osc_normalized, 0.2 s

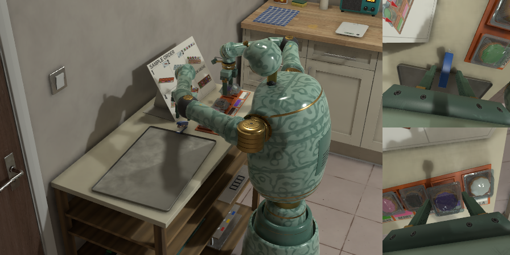R 461 -405 72, 0 1 -100, 7 -100 -1, 74. L 539 -70 68, -1 14 -99, -100 -7 0, 48. Base. Camera -431 1733 1275, 39 -76 -53, -89 -45 -1

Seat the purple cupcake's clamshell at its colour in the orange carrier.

[0.010, -0.003, -0.143, 0.000, 0.000, 0.000, -0.29, -0.006, 0.033, -0.137, 0.000, 0.000, 0.000, 0.13, 0.000, 0.000, 0.000]
